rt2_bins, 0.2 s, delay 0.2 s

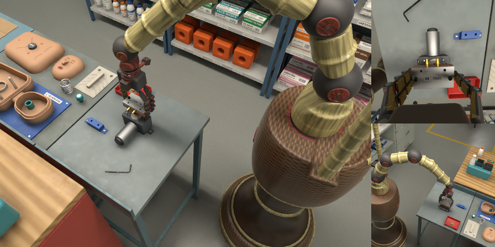R 660 113 122, 1 0 -100, 98 -18 1, 103. Base. Camera 197 716 1017, 23 -54 -81, -92 -39 -1

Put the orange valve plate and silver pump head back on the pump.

0 129 131 125 128 128 128 74 128 128 128
